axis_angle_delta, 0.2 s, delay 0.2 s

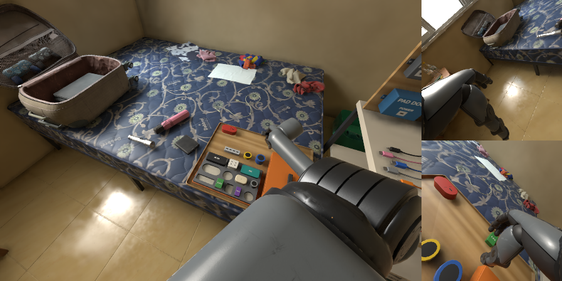R 345 -613 84, -1 1 -100, 67 -74 -1, 52, tips 16 13 123, 27 81 125, 6 81 125, -13 40 67. L 419 439 334, 0 0 -100, -100 0 0, 96, tips 17 13 122, 29 -106 123, 6 -107 125, -18 -107 121. Base. Head -38 50. Camera 111 -47 723, 51 -40 -76, -62 -79 0

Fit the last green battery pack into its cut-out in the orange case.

right position: 1.4 -5.0 -2.2; rotation: -0.05 -0.02 -1.00 13.2; gripper: 5.1; thumb: 0.0 0.0 0.0; index: 0.0 0.0 0.0; ring: 0.0 0.0 0.0
left position: 0.0 0.0 0.0
base: 0.0 0.0 0.0
head: 0.1 0.0
